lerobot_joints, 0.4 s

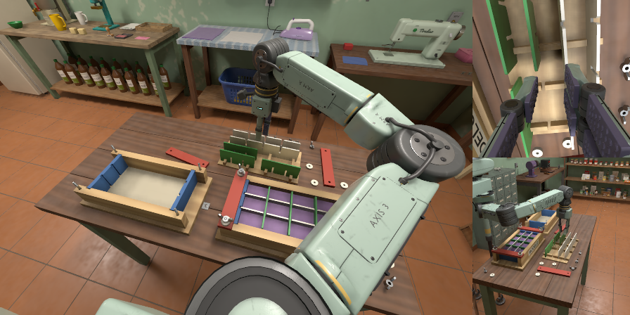R joints 41 100 -79 96 -78 100 -24, 735 73 130, 0 1 -100, 99 -16 -1, 26. Torso joints 618. Base. Camera 233 21 546, 65 18 -74, 27 -96 0
{"j1.pos": 41.2, "j2.pos": 100.5, "j3.pos": -78.8, "j4.pos": 96.2, "j5.pos": -77.8, "j6.pos": 99.6, "j7.pos": -23.7, "grip.pos": 22, "t1.pos": 617.5, "forward.pos": 0.0, "left.pos": 0.0, "turn_left.pos": 0.0}

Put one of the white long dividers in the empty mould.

{"j1.pos": 41.1, "j2.pos": 98.7, "j3.pos": -80.7, "j4.pos": 93.7, "j5.pos": -80.9, "j6.pos": 98.4, "j7.pos": -33.3, "grip.pos": 22, "t1.pos": 617.6, "forward.pos": -0.2, "left.pos": -0.2, "turn_left.pos": 0.0}
